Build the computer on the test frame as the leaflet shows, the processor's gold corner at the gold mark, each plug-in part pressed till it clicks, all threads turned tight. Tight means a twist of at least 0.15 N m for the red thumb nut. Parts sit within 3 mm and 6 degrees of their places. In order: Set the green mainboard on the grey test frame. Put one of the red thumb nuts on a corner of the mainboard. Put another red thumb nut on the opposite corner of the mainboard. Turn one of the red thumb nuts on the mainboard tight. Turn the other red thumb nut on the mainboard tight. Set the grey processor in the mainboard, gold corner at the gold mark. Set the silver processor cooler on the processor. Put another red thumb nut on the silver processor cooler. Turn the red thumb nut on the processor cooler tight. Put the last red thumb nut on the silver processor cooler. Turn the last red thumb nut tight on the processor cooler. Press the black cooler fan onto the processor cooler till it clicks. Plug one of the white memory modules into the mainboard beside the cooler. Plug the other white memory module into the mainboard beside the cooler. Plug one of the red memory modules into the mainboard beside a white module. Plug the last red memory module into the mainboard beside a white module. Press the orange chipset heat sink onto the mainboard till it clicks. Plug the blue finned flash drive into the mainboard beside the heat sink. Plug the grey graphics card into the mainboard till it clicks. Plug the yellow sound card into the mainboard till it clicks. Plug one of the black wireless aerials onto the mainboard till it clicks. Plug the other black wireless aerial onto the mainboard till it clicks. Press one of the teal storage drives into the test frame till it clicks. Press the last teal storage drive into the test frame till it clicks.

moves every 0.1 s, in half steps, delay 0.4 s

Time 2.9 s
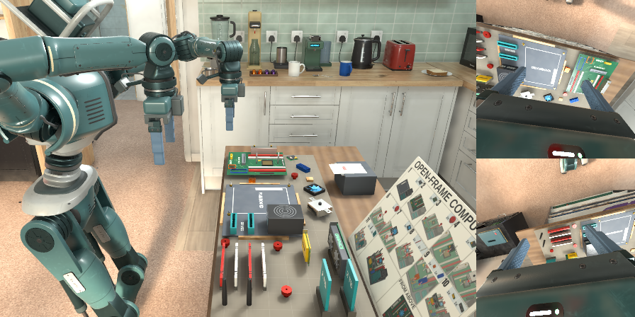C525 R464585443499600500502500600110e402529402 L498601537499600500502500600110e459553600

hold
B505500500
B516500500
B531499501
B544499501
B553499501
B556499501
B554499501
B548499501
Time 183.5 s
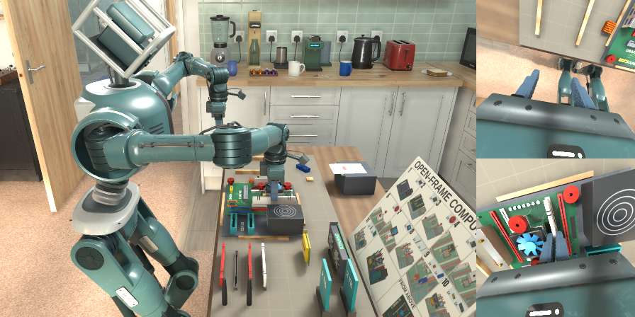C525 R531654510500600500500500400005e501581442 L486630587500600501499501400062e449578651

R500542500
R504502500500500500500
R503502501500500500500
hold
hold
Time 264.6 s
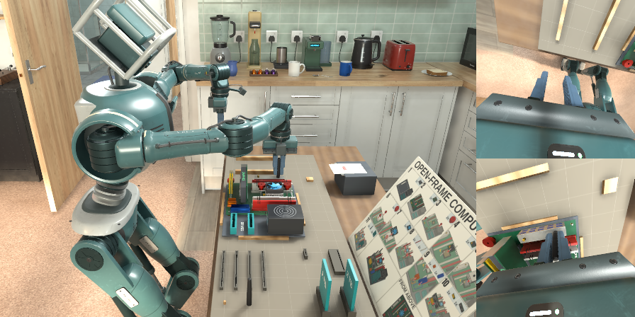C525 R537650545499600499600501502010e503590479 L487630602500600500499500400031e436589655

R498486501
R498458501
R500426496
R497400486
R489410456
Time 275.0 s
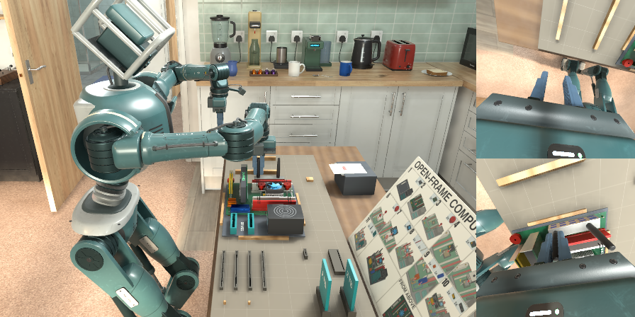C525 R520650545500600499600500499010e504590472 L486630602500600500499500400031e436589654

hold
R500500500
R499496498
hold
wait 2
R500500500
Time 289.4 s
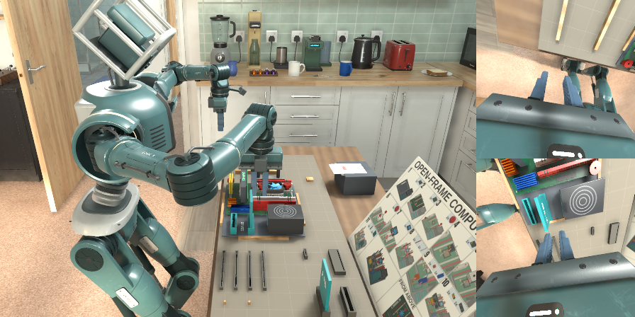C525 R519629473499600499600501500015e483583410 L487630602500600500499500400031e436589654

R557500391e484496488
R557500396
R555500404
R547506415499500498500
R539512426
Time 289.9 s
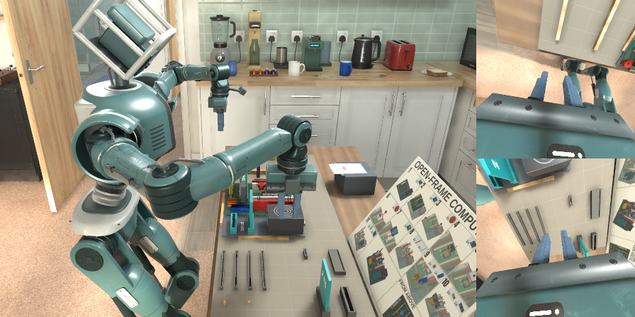C525 R535628443499600499600501500022e475584402 L487630602500600500499500400031e436589654

R534520441
R528528455
R519532472
R509530484
R503524494
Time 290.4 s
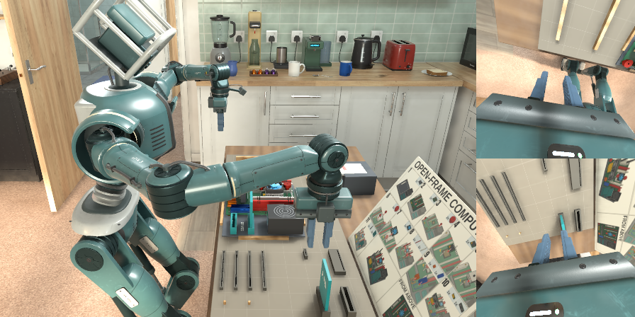C525 R548630418499600500600501499022e475585402 L487630602500600500499500400031e436589654

R502514499
R500506500
hold
hold
R501500502
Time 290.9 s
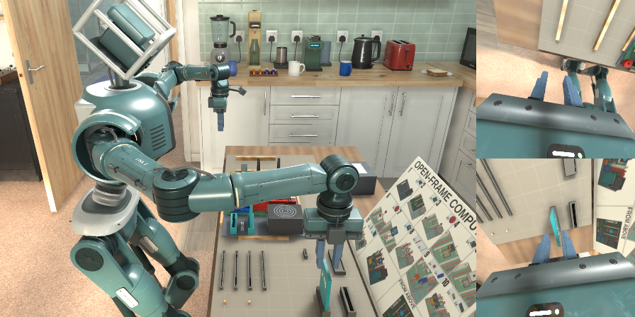C525 R551637413499600499600501499022e477587404 L487630602500600500499500400031e436589654

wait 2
R501512502
R501526502
R501534502
R500532500
R500524500
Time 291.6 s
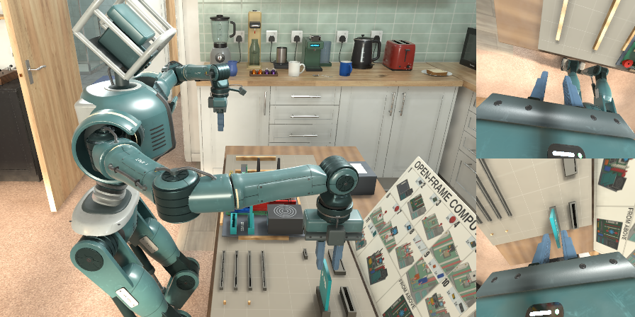C525 R552638413499600499600501499022e477588404 L487630602500600500499500400031e436589654

R500516500
hold
hold
R500500500500500500478
hold
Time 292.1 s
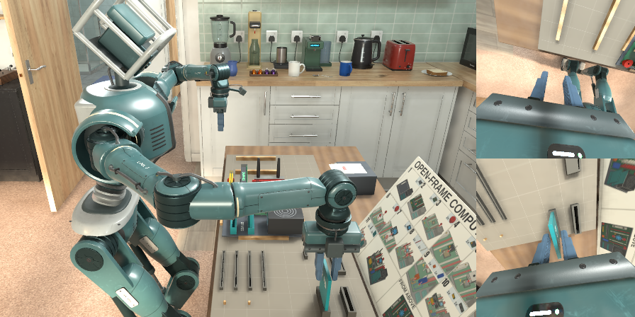C525 R552646413499600499600501499022e477591404 L487630602500600500499500400031e436589654

hold
hold
hold
hold
R500474500
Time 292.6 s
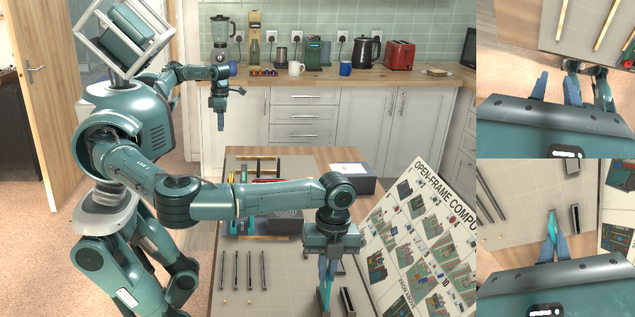C525 R552646413499600499600501499007e477591404 L487630602500600500499500400031e436589654

R498444501
R488414516
R475402534
R458414557
R443436579e479472486
R433460591
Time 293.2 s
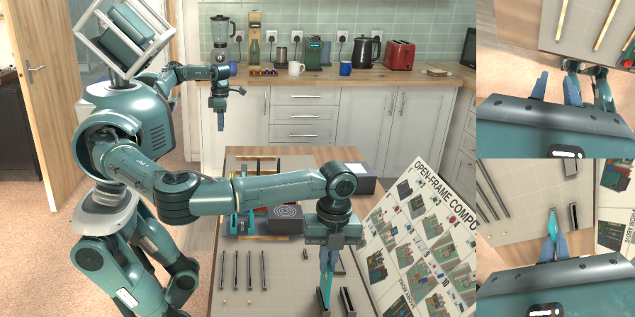C525 R551638414499600499600501499006e477589404 L487630602500600500499500400031e436589654

R430476597
R429482600
R428484601
R428486601
R428486601
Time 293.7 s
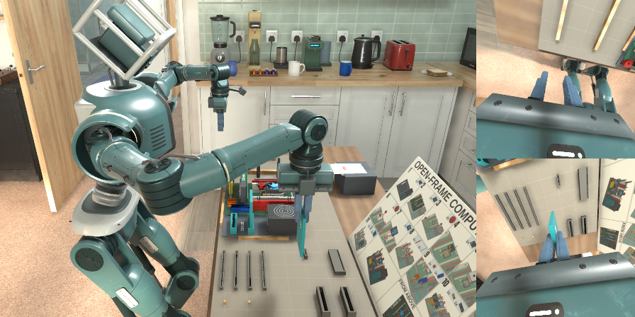C525 R537620433500600498600500499006e472581401 L487630602500600500499500400031e437589654

R428486601e520476521
R429490600e526474527
R433506594502500504500
R441526584
R454548566
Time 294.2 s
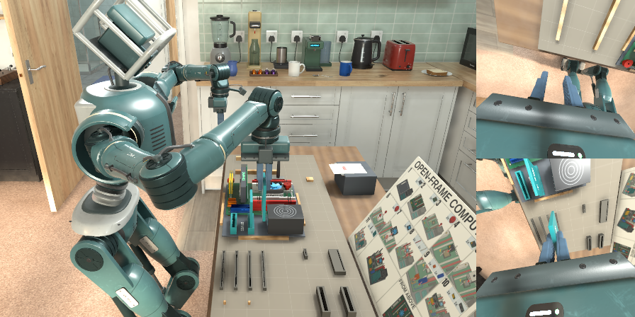C525 R518615460500600498600500499006e474579402 L487630602500600500499500400031e437589654

R466564546
R480566527
R490562515
R497550506
R499540503
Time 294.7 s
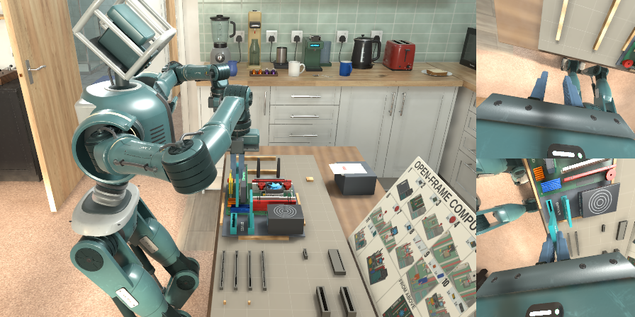C525 R502622482499600499600501499006e482576410 L487630602500600500499500400031e437589654

R501528502
R500516500
R500508500
hold
hold
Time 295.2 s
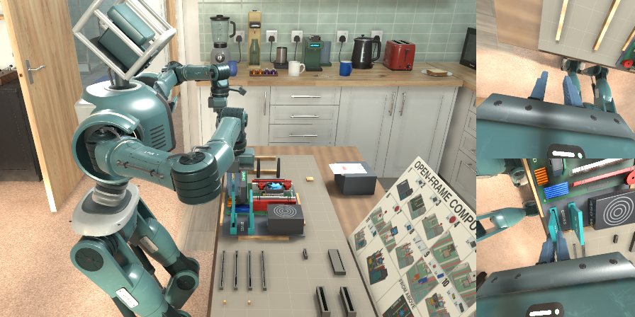C525 R500636485499600499600501499006e485583412 L487630602500600500499500400031e437589654

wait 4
R500502500
R500506500
R500508500
R500508500499500498500
R500510500
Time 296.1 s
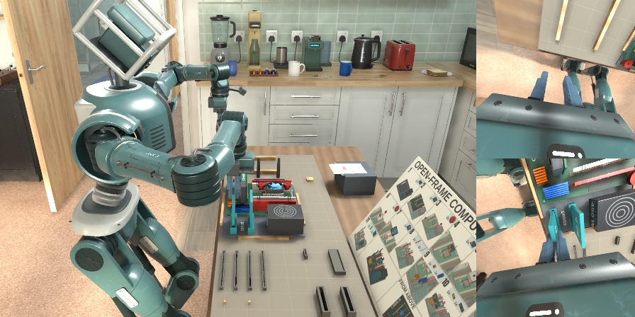C525 R500638485499600499600501499006e485584412 L487630602500600500499500400031e436589654

R500512500
R500512500
R500512500
R500510500
R500510500
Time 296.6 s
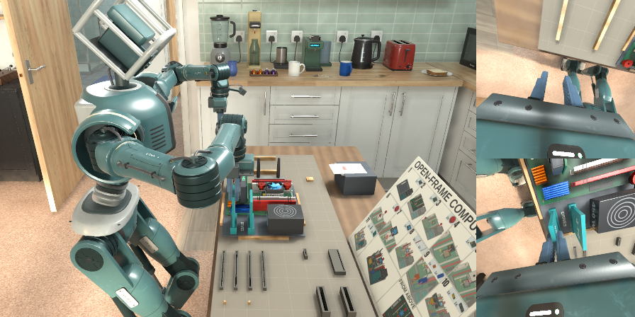C525 R500640485500600499600500500006e485585412 L487630602500600500499500400031e436589654

R500510500e500498500
R500512500
R500516500
R500518500
R500524500
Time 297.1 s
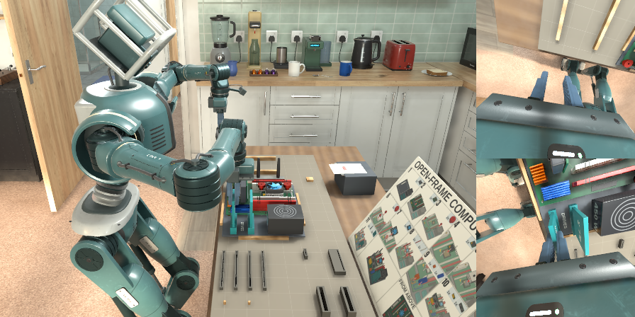C525 R500643485500600499600500500006e485587412 L487630602500600500499500400031e436589654

R499528498
R499534498
R499538498
R502502499
hold
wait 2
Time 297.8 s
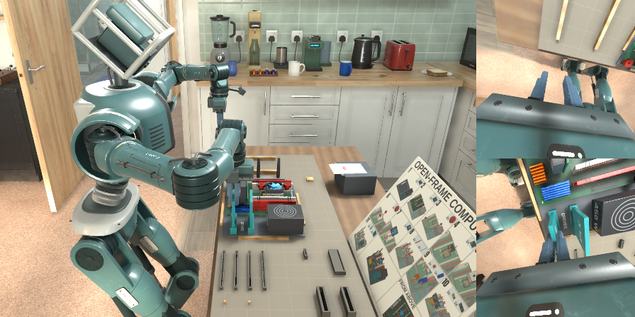C525 R500643485500600499600500499006e485587412 L486630602500600500499500400031e436589654

hold
hold
R500498500
R500496500
hold
hold
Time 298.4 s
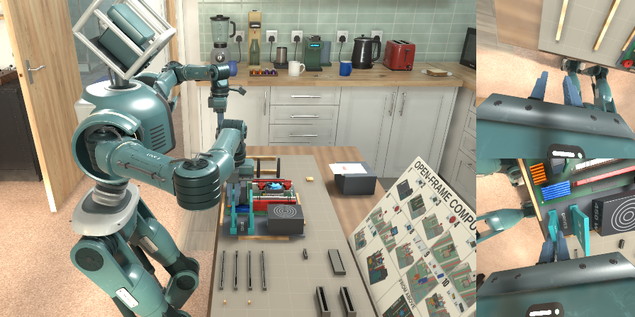C525 R500643485500600499600500500006e485587412 L487630602500600500499500400031e436589654

R500500500
hold
hold
L500502500
R500500500500500500510
R500500500500500500509
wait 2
R499490498
R497464495
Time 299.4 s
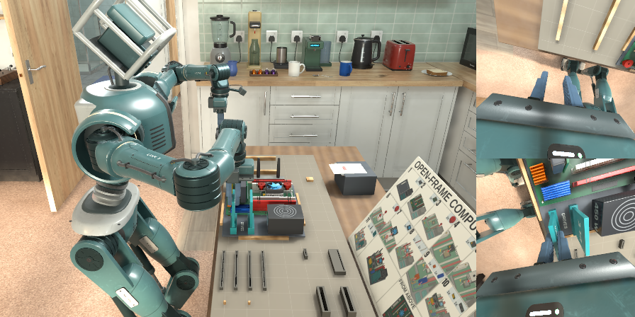C525 R500643485500600499600500500014e485587412 L487630602500600500499500400031e436589654

R495442478
R484432441
R473434408
R467442393502500499500
R467456393502500499535
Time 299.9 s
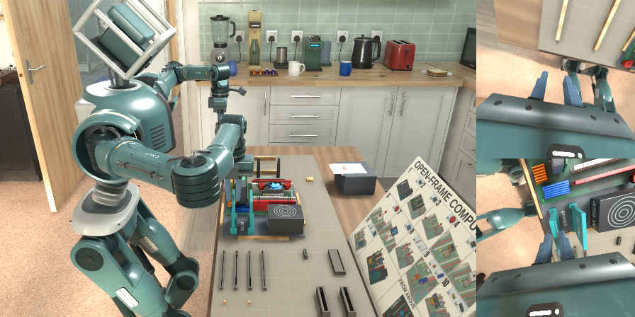C525 R500638484500600499600500500015e485585411 L487630602500600500499500400031e436589654

R470474400
R476492418
R484512450
R494520476
R501514493
